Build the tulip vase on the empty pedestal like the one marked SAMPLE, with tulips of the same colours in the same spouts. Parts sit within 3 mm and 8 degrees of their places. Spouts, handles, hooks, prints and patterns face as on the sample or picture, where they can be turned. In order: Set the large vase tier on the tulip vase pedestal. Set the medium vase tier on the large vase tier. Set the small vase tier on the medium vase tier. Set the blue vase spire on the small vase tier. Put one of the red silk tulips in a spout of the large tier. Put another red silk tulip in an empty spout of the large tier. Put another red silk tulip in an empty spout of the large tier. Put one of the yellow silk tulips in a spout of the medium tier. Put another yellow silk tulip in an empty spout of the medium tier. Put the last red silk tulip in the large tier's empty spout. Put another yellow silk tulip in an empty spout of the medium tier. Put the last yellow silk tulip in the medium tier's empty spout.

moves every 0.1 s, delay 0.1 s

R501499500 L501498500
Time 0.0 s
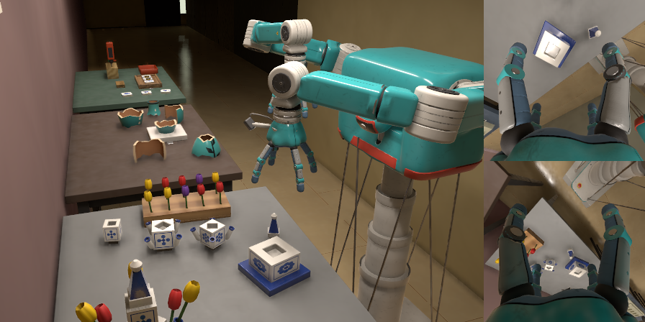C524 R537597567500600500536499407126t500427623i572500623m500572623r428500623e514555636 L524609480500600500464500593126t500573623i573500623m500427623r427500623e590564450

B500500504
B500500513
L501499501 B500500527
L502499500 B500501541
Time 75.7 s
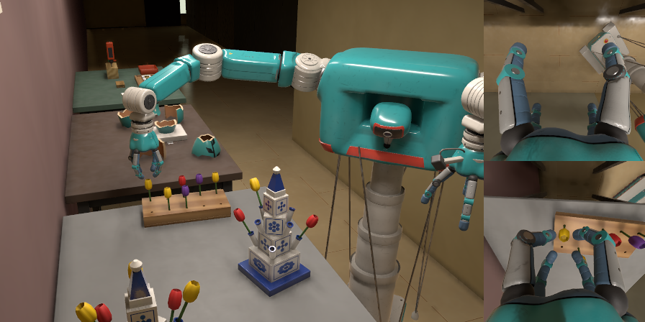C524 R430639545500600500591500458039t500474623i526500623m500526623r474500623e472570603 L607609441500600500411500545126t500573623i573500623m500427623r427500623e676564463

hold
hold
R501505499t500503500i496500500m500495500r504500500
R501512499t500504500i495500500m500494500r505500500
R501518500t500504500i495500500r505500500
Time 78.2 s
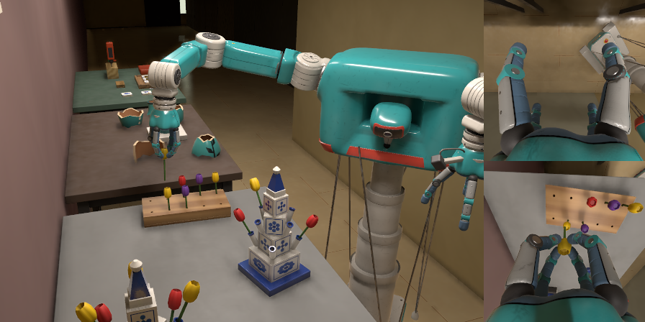C524 R450616534491599494590505458017t500484623i516500623m500514623r486500623e474559606 L607609441500600500411500545126t500573623i573500623m500427623r427500623e676564463

R542475476498500504500
R543480475498500504500
R545485475497500504500m501495498
R546489474497500504500
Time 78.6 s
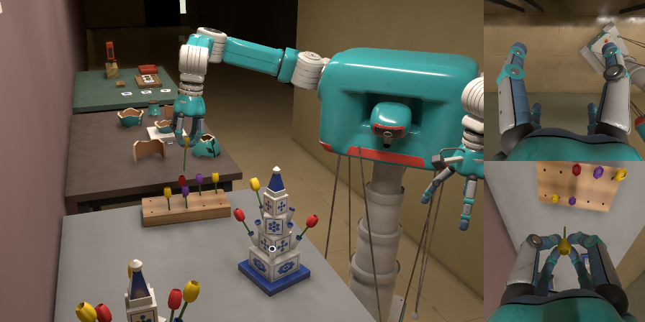C524 R467606523486599491590509457017t500484623i516500623m500514623r486500623e475556600 L607609441500600500411500545126t500573623i573500623m500427623r427500623e676564463

R547493474497499504500e504494471
R547497473497499503500
R547498473497500503500
R547499474497500503500
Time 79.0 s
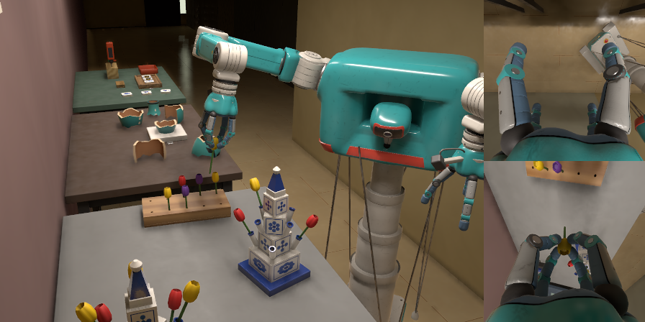C524 R488604511480597487590512457017t500484623i516500623m500514623r486500623e477555586 L608609441500600500411500545126t500573623i573500623m500427623r427500623e676564463

R547499474497500504500
R547499473497500504500
R547498473497500504500e520495457
R546499473497500504500e523495458
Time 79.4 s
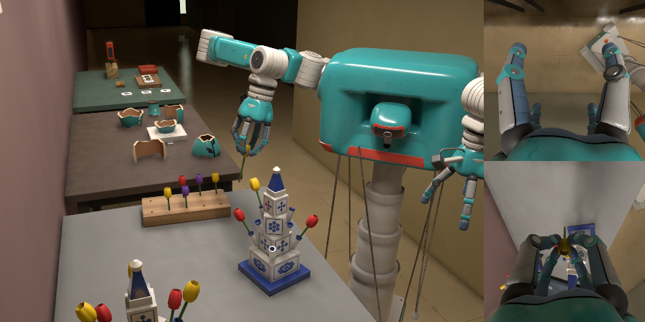C524 R508604500475595482589516457017t500484623i516500623m500514623r486500623e484554568 L607609441500600500411500545126t500573623i573500623m500427623r427500623e676564463

R547499474497500504500e526496459
R546499474497500503500e529498460
R544499475497500503500e531498463
R539500478497500503500
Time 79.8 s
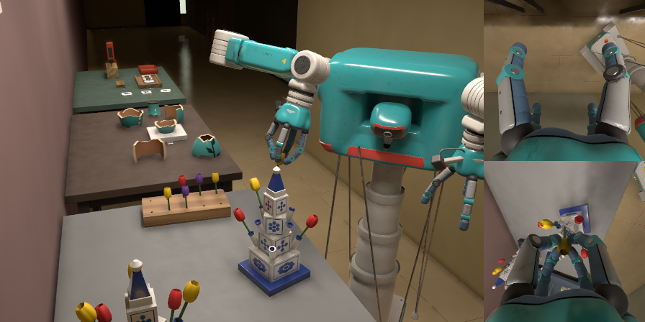C524 R527604488470593479588519456017t500484623i516500623m500514623r486500623e496553551 L607609441500600500411500545126t500573623i573500623m500427623r427500623e676564463

R527502484i494500497m501496498
R515504490499500501500
R505503496
hold
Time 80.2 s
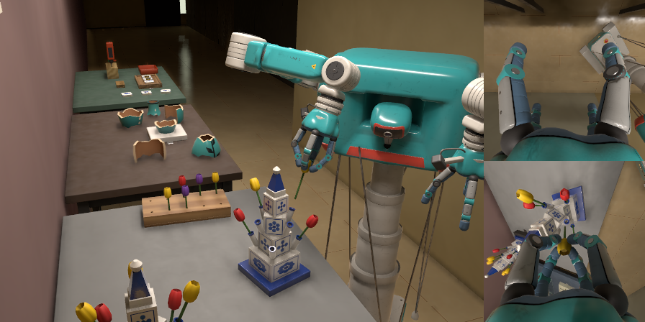C524 R538606481467592477587520455017t500484623i515500623m500515623r486500623e503553545 L607609441500600500411500545126t500573623i573500623m500427623r427500623e676564463

hold
hold
R501503503500500502500
R501507504501501504500
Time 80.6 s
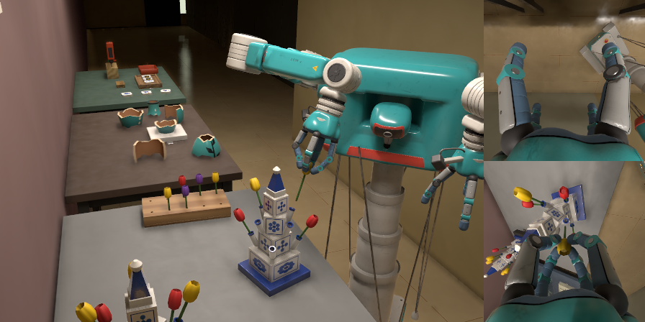C524 R537607482466591477587521455017t500484623i515500623m500515623r486500623e503554544 L607609441500600500411500545126t500573623i573500623m500427623r427500623e676564463

R500508503
R498507500
R496509498
R496510498
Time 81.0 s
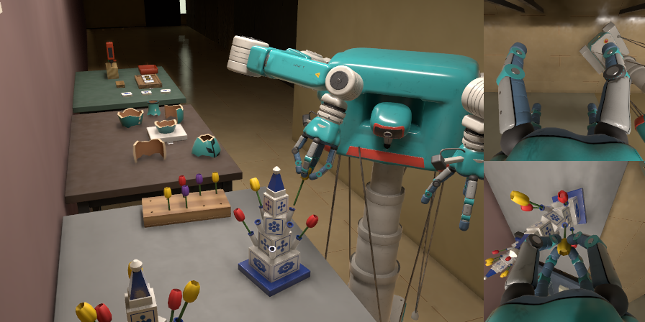C524 R536611482464591478586524455017t500484623i515500623m500515623r486500623e503556543 L607609441500600500411500545126t500573623i573500623m500427623r427500623e676564463

R496510498
R496510498
R497509498
R498507498
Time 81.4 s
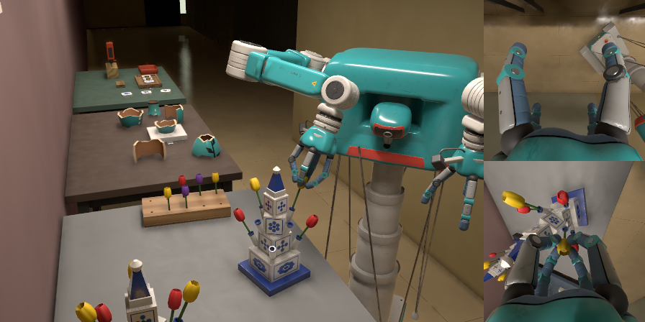C524 R535616480464591478586524455017t500484623i515500623m500515623r486500623e503558543 L607609441500600500411500545126t500573623i573500623m500427623r427500623e676564463

R499503500
hold
hold
hold
R500499500t500502499i497500499m501496499r503500499 L498492500
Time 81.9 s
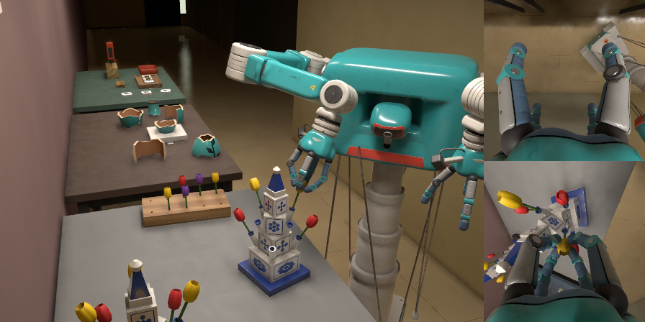C524 R534617480464591478586524455017t500484623i515500623m500515623r486500623e503559543 L607609441500600500411500545126t500573623i573500623m500427623r427500623e676564463

Rt500501500i499500500m500499500r501500500 L495483499
R500499501t500499500i501500500m500501500r499500500 L490470497
R501497502t500498500i502500500m500502500r498500500 L486460496
R503492503t500497500i503500500m500503500r497500500 L484456496
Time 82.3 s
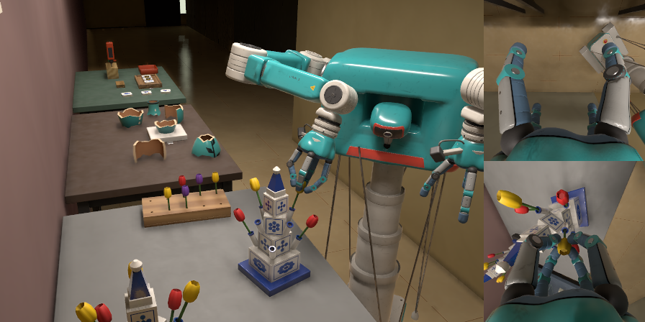C524 R534617480464591478586524455019t500483624i516500623m500516624r485500623e503559543 L604600440500600500411500545126t500573623i573500623m500427623r427500623e670559464

R505487504t500496500i504500500m500504500r495500500 L485457496e475473510
R509479505502500498500t500492500i508500500m500510500r490500500 L490466497e482476510
R511473506503500495500i508500500 L494477498
R513471506505500491500r494500500 L497489499
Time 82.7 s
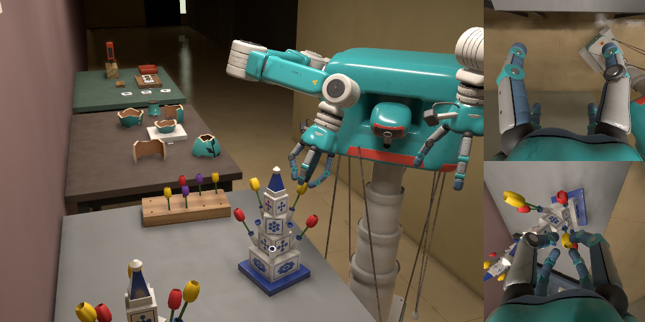C524 R537611482466592479587522455032t500477624i522500623m500522624r478500623e504555543 L599585438500600500411500545126t500573623i573500623m500427623r427500623e662550468

R512472505507500488500i503500500
R511472505509500486500
R512472505509500485500
R512474505508500486500m500500499
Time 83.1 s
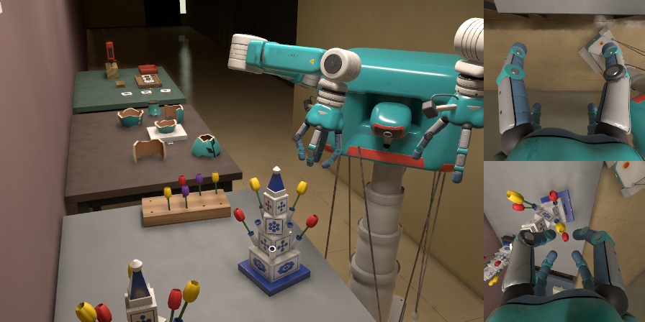C524 R542599484483598490590511457039t500474623i526500623m500527624r474500623e504553544 L598583438500600500411500545126t500573623i573500623m500427623r427500623e661549468

R510477504507500488500e503495500
R507483504505500491500e503494500
R505489503503500495500
R502494502501500498500
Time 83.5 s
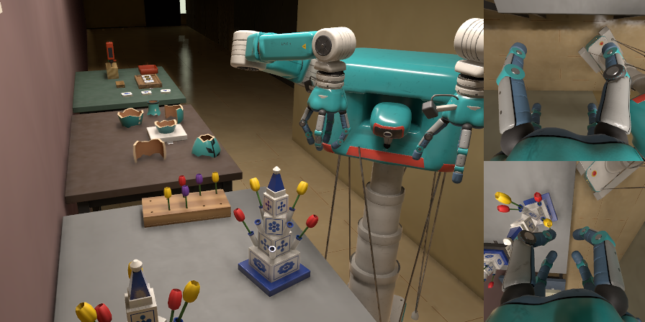C524 R546591485499600499591501458039t500474623i526500623m500526623r474500623e505551544 L598583437500600500411500545126t500573623i573500623m500427623r427500623e661550468

hold
hold
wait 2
L501498501
L501497502
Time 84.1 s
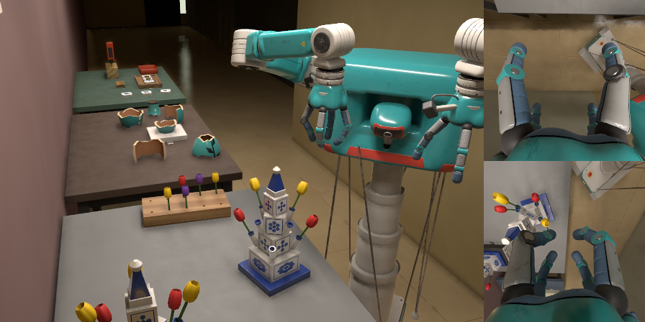C524 R547590485500600500591500458039t500474623i526500623m500526623r474500623e505551544 L598583438500600500411500545126t500573623i573500623m500427623r427500623e661550468

hold
hold
hold
B500500497
B500500488
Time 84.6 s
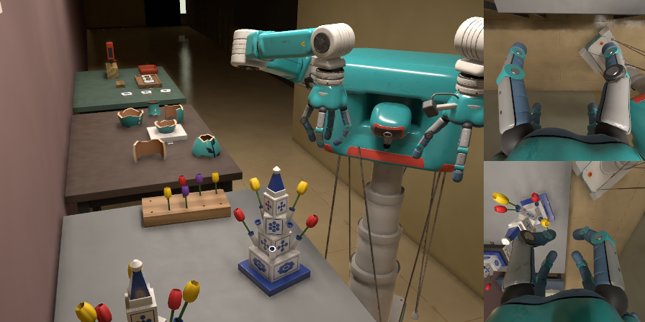C524 R546591485500600500591500458039t500474623i526500623m500526623r474500623e505551544 L598583438500600500411500545126t500573623i573500623m500427623r427500623e661549468

B500500475
R500498502 B500499461
L499498502 B500498451
R499499501 B500496442
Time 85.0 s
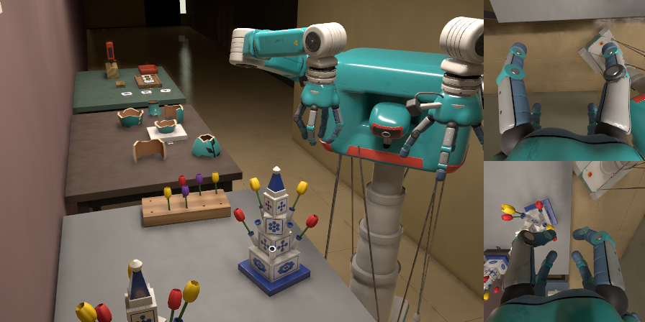C524 R540590491499600500587500450039t500474623i526500623m500527623r474500623e503551555 L588583440500600500415500553126t500573623i573500623m500427623r427500623e650549464

B500495434
L499499500 B500492429
R500499501500501500500 L499499501 B500490427
B500487428
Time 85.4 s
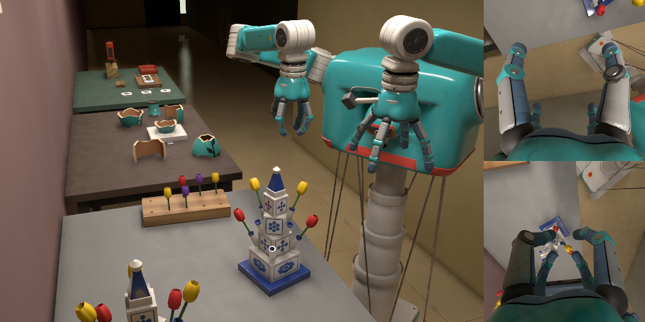C524 R525590508499600500575500433039t500474623i526500623m500527623r474500623e502551578 L561583447500600500427500569126t500573623i573500623m500427623r427500623e626549458

R500499500 B499484432
B499481436
B499478442
B498476450
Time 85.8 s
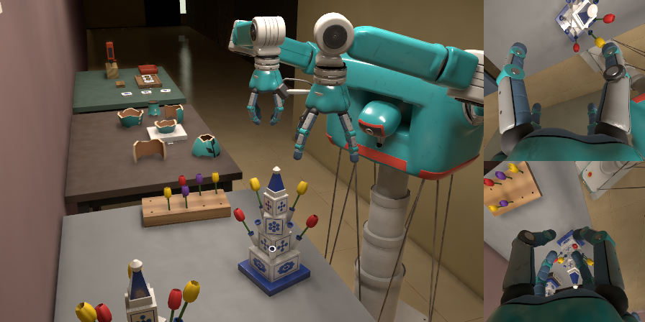C524 R512590527499600500558500419039t500474623i526500623m500527623r474500623e505551600 L534583460500600500444500583126t500573623i573500623m500427623r427500623e601549456

L500499500 B497473461
B497472468
B497470479
R500499501500499500500 L501498501 B497468492
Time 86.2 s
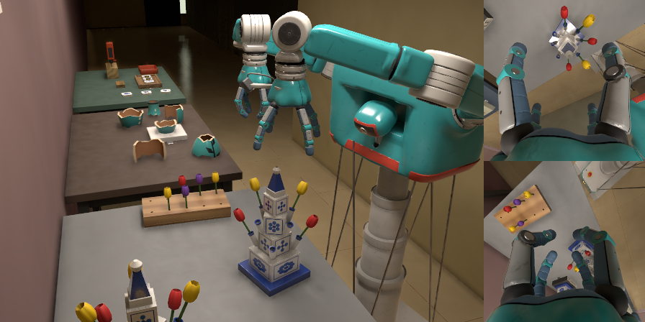C524 R507590537499600500548500413039t500474623i526500623m500526623r474500623e507551609 L521583468500600500454500589126t500573623i573500623m500427623r427500623e590549457

B500468489
R502498500500500500500 B506467478
B512466475
B518465468
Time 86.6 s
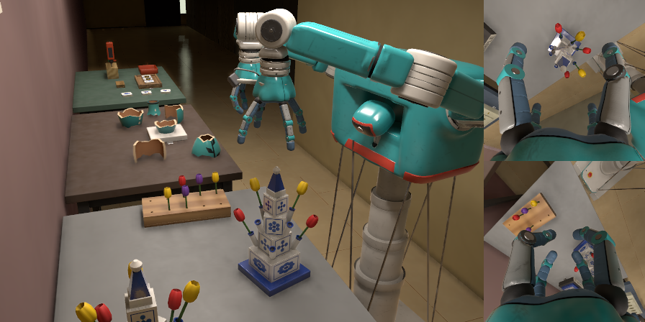C524 R502590545499600500542500409039t500474623i526500623m500527623r474500623e507551617 L511582475500600500461500592126t500573623i573500623m500427623r427500623e575549457

B523464459
L500499500 B526462454
R499499502 B528460451
B529458452
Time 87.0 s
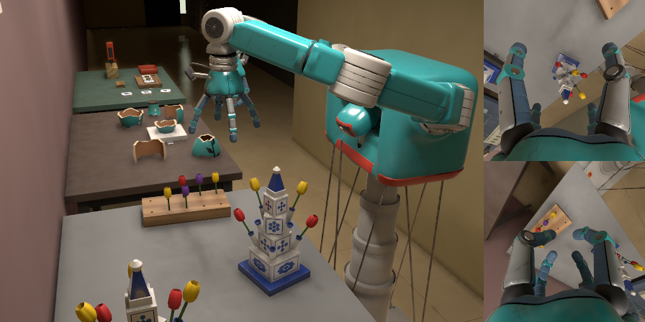C524 R487590561500600500524500403039t500474623i526500623m500527623r474500623e506551632 L483583490500600500479500598126t500573623i573500623m500427623r427500623e541549462

B528456457
L501498500 B526454465
B523452476
B519450490
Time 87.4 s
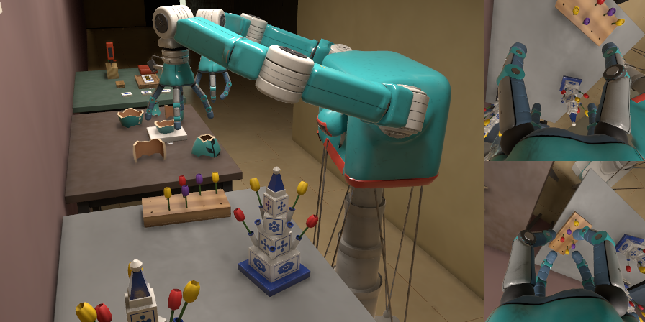C524 R476591579500600500505500400039t500474623i526500623m500527623r474500623e508551644 L458583511500600500497500600126t500573623i573500623m500427623r427500623e513549471

L503498499 B514449505
hold
R503498499
L503498497
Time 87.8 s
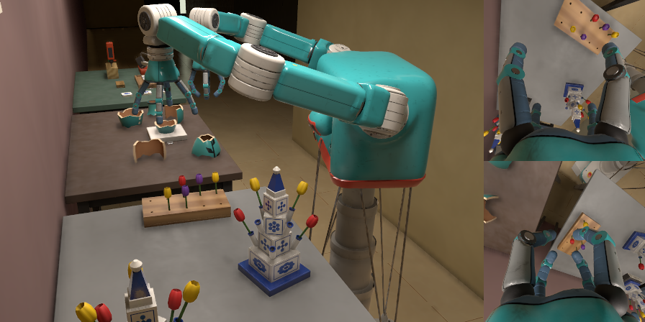C524 R472591580500600500505500400039t500474623i526500623m500527623r474500623e504551642 L455583511500600500498500600126t500573623i573500623m500427623r427500623e513549469

L501499500
hold
hold
hold
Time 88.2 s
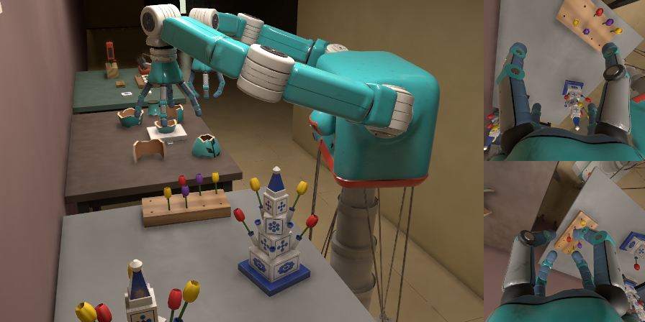C524 R473591580500600500504500400039t500474623i526500623m500527623r474500623e505551644 L455583512500600500499500600126t500573623i573500623m500427623r427500623e511549470

hold
hold
hold
R505497503 L501504504500501500500t500492500i491500500m500509500r509500500 B500500500
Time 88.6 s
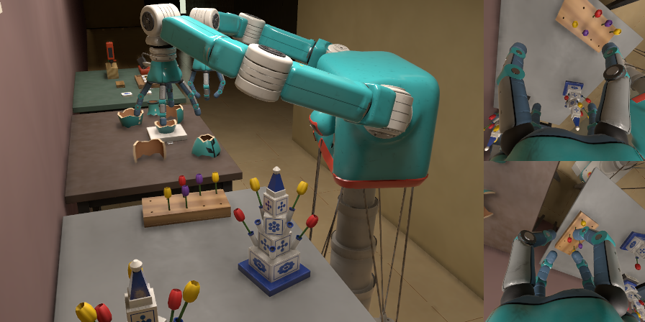C524 R473591580500600500504500400039t500474623i526500623m500527623r474500623e505551644 L455583512500600500499500600126t500573623i573500623m500427623r427500623e511549470

R511493508 L502510508500503500500t500488500i488500500m500512500r512500500
R518487519 L504519521500508500500t500489500i489500500m500511500r511500500
R524486519500499500500 L501527519500508501500t500491499i490500499m500510499r510500499
R526484521 L500538521500510500500t500494500i489500500m500511500r511500500
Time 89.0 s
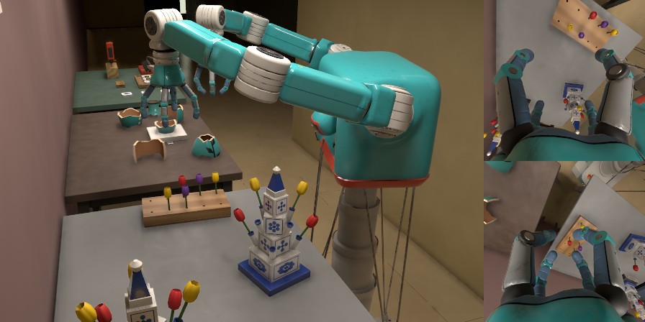C524 R479587586499600500504500400039t500474623i526500623m500527623r474500623e509549651 L455589518500600500506500600107t500561623i560500623m500440623r440500623e509553472

R531481527 L502539528500511500500t500495500i489500500m500511500r511500500
R533481531 L503538535500513500500t500495500i488500500m500512500r512500500
R528484528 L501539536500513500500t500494500i488500500m500512500r512500500
R519489519e515491520 L499541533500513500500t500492500i488500500m500512500r512500500
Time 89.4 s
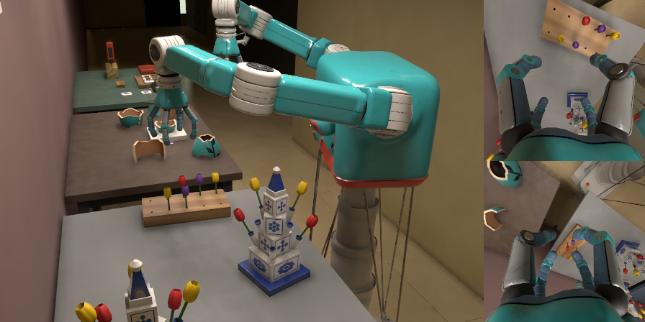C524 R491580597499600500505500400039t500474623i526500623m500527623r474500623e514546664 L455606530500600500523500597087t500553623i547500623m500453623r453500623e505562480

R512492511e512490512 L500541531500512500500t500491500i488500500m500512500r512500500
R507495505e506494505 L501539532500512501500t500491500i488500500m500512500r512500500
L501539531500512501500t500491500i488500500m500512500r512500500
R501499500 L500538526500510500500t500488500i494500500m500506500r506500500
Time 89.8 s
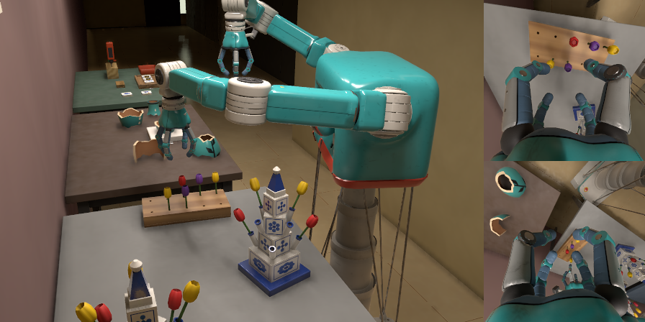C524 R495578601500600500505500400039t500474623i526500623m500527623r474500623e517543667 L455624544500600499540501592062t500543623i533500623m500467623r467500623e503572491

L500536519501508500500t500488500i495500500m500505500r505500500
R501499500500501500500 L501527511t500491500i499500500m500501500r501500500
L502517504t500497499i492500498m500508498r508500498
L501507501t500497500i498500500m500502500r502500500
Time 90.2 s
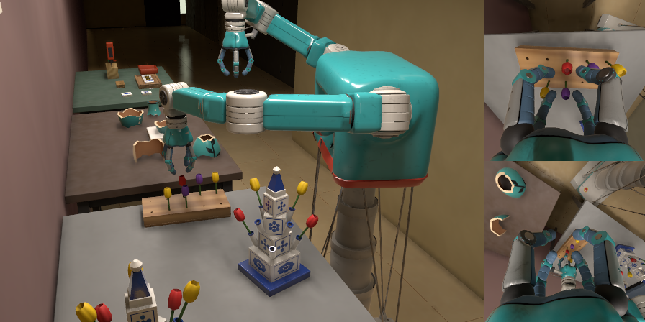C524 R494578601500600500504500400039t500474623i526500623m500527623r474500623e517543667 L455638551500600500549500587044t500530623i528500623m500472623r472500623e503579496

Lt500497499i497500499m500503499r503500499
Lt500493499i494500498m500506498r506500498
Lt500499500i501500500m500499500r499500500
L501498499t500500501i503500501m500497501r497500501
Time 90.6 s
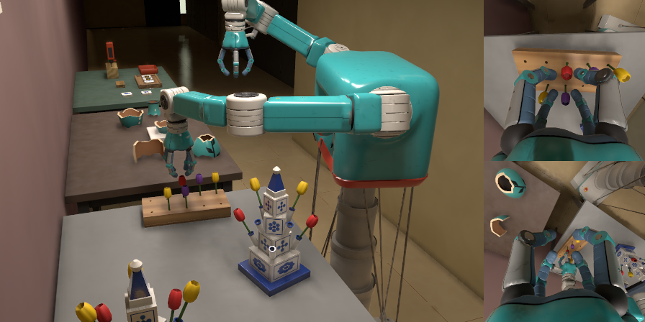C524 R494578601500600500504500400039t500474623i526500623m500527623r474500623e517543667 L455640551500600500548500587033t500525622i522500622m500478622r478500622e503579497

hold
L502502501t500496501i497500501m500503501r503500501
L503507504499501500500t500495500
L504512505t500494500i495500500m500505500r505500500
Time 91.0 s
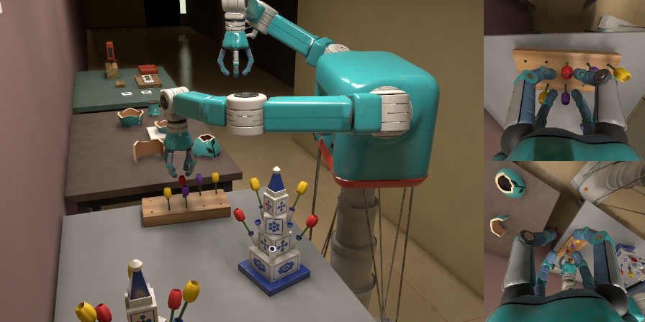C524 R494578601500600500504500400039t500474623i526500623m500527623r474500623e517543667 L455641551500600500548500587034t500524624i524500623m500476623r476500623e503580497

L502516502t500494500i494500500m500506500r506500500
L501515500t500494500i495500500m500505500r505500500
L501509500t500494500i495500500m500505500r505500500
Lt500494500i494500500m500506500r506500500
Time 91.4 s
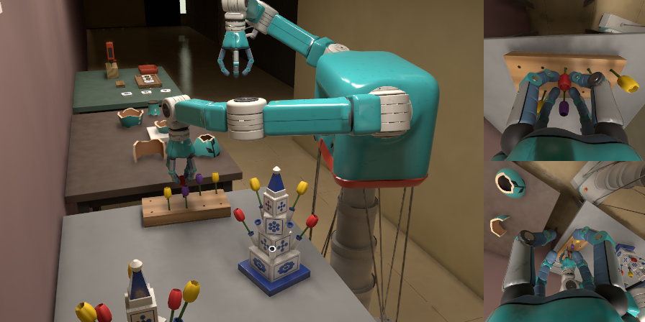C524 R494578601500600500504500400039t500474623i526500623m500527623r474500623e517543667 L456647552500600499549500587021t500517624i518500623m500482623r482500623e503583498

Lt500498500i494500500m500504500r506500500
Lt500497498i496500498m500504498r504500498
Lt500496498i495500497m500505497r505500497
Lt500496498
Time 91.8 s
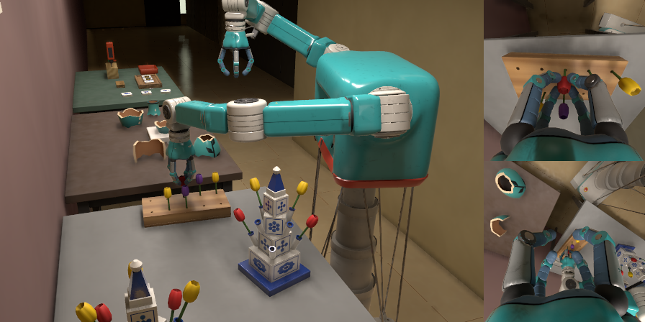C524 R494578601500600500504500400039t500474623i526500623m500527623r474500623e517543667 L456647552500600499549500587017t500515624i516500624m500484624r484500624e503583498

L501497500
L501493500i496500498
L501487500
L501481499
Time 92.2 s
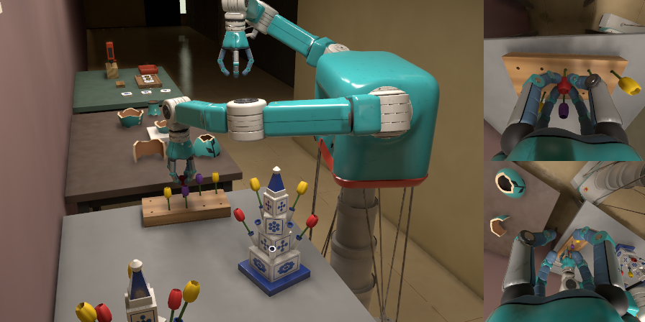C524 R494578601500600500504500400039t500474623i526500623m500527623r474500623e517543667 L455646552500600499549500587016t500514623i515500623m500484623r485500623e503582498

L499473493501500500500
L496465483502500500500
L494460473503500499500
L493459466504500499500
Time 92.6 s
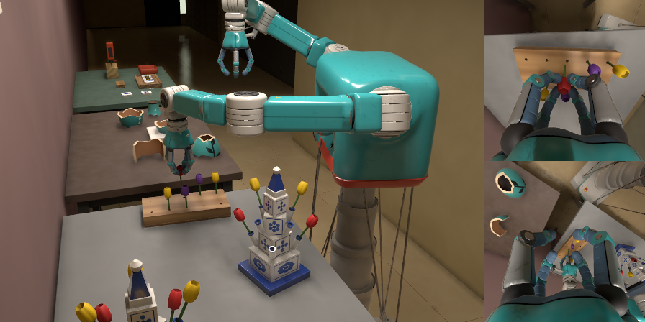C524 R494578601500600500504500400039t500474623i526500623m500527623r474500623e517543667 L454634547500600501549499587016t500514623i515500623m500485623r485500623e503575491

L493459463504500499500
L494459462504500499500
L497461460504500499500
L501465456505500499500
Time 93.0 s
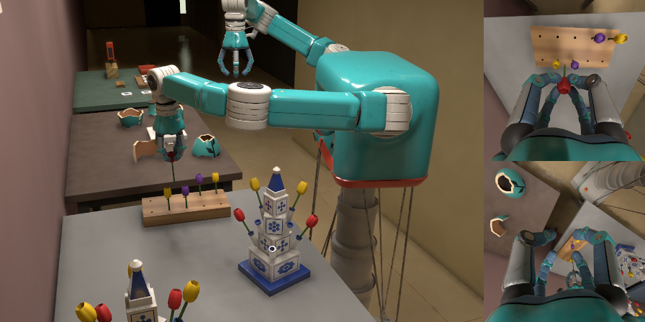C524 R494578601500600500504500400039t500474623i526500623m500527623r474500623e518543667 L451617532502600507549493587016t500514623i515500623m500485623r485500623e505567477

L506470453505500499500
L511477450505500499500
L516482450504500499500
L520487450504500499500
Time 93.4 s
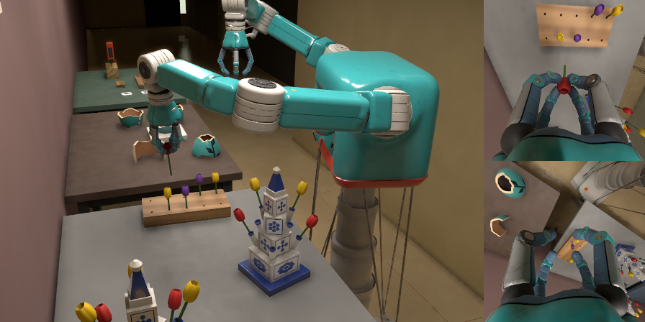C524 R494578601500600500504500400039t500474623i526500623m500527623r474500623e518543667 L454606511502599515549486586016t500514623i515500623m500485623r485500623e512564458

L522492450504500499500
L525496450504500499500
L527498451504500499500
L527498451504500499500
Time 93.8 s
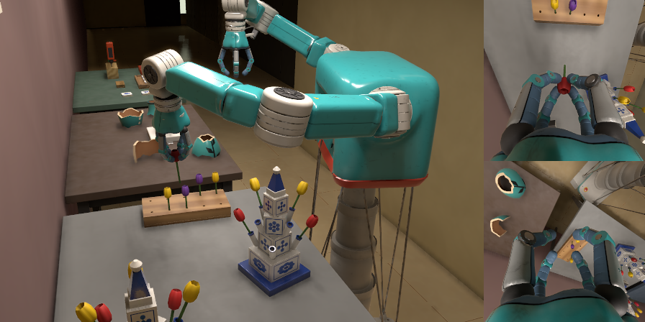C524 R494578601500600500504500400039t500474623i526500623m500527623r474500623e518543667 L464603490503598521549480585016t500514623i515500623m500485623r485500623e524565439

L528499452505500499500
L529500453505500499500
L531502454504500499500
L534504456504500499500
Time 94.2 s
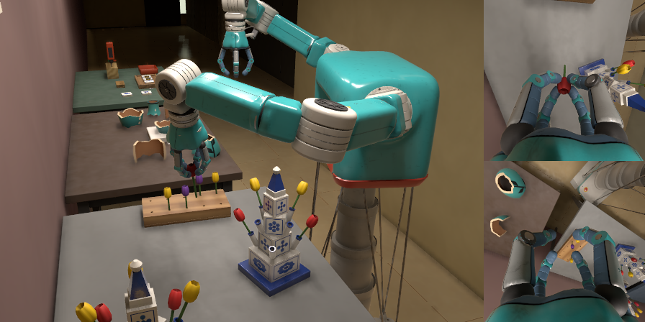C524 R494578601500600500504500400039t500474623i526500623m500527623r474500623e518543667 L475603470504596527549474583016t500514623i515500623m500485623r485500623e541565425

L537507460504500499500
L540510463504500499500
L543514469504500499500
L545517475504500499500
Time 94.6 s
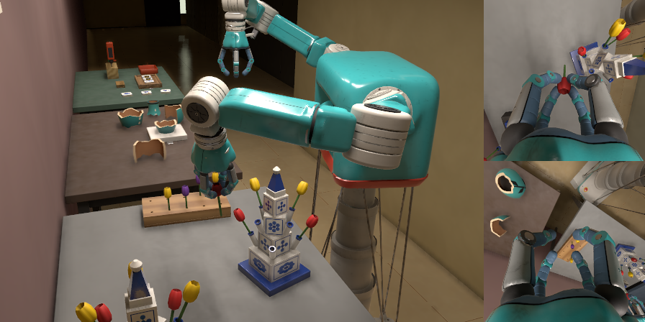C524 R494578601500600500504500400039t500474623i526500623m500527623r474500623e518543667 L492608453505594533548469582016t500514623i515500623m500485623r485500623e562562417

L545519481504500499500
L543519484504500499500
L535517489503500499500
L523514494
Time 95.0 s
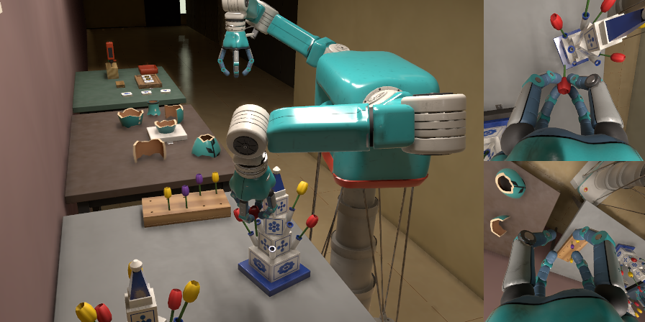C524 R495578601500600500504500400039t500474623i526500623m500527623r474500623e518543667 L510616445507592539548463580016t500514623i515500623m500485623r485500623e579555417

L511509498501500500500
L504504500
hold
hold
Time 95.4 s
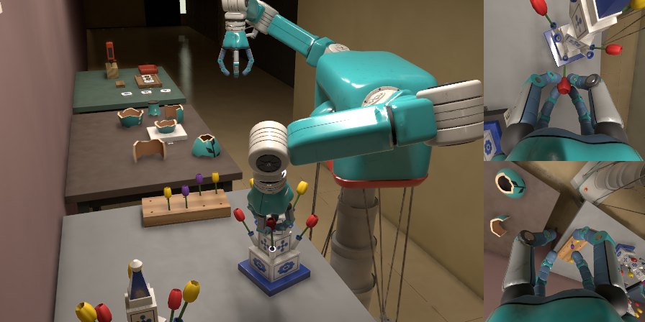C524 R494578601500600500504500400039t500474623i526500623m500527623r474500623e518543667 L514620445507591540548462579016t500514623i515500623m500485623r485500623e582554417

hold
hold
hold
L500499500
